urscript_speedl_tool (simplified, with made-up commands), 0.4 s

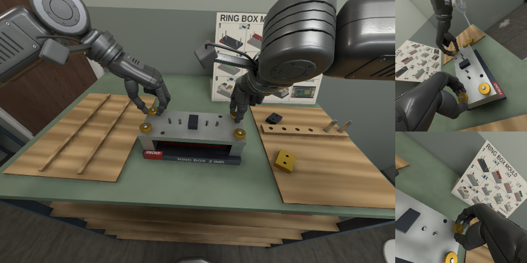R 110 239 289, 0 100 0, 15 0 99, 17, tips 14 31 124, 26 64 125, 5 63 124, -10 43 56, -22 41 51. L -117 240 304, 0 100 1, -99 0 -10, 18, tips 14 -31 124, 24 -64 125, 5 -64 125, -10 -43 55, -22 -42 51. Base. Head -4 30. Camera 335, 2 73 69, 100 -2 0

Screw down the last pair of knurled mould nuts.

right: speedl(in_tool([0.000, 0.000, 0.000, 0.00, 0.00, 0.00]), a=5)
right: rq_move(249)
right: set_thumb([0.000, 0.000, 0.000])
right: set_index([-0.001, -0.004, 0.000])
right: set_middle([0.002, 0.002, 0.004])
right: set_ring([0.000, 0.000, 0.000])
right: set_little([0.000, 0.000, 0.000])
left: speedl(in_tool([-0.001, 0.000, 0.000, -0.01, 0.00, 0.37]), a=5)
left: rq_move(246)
left: set_thumb([0.000, 0.000, 0.000])
left: set_index([0.000, 0.000, 0.000])
left: set_middle([0.000, 0.000, 0.000])
left: set_ring([0.000, 0.000, 0.000])
left: set_little([0.000, 0.000, 0.000])
set_base([0.000, 0.000, 0.000])
set_head([0.00, 0.00])
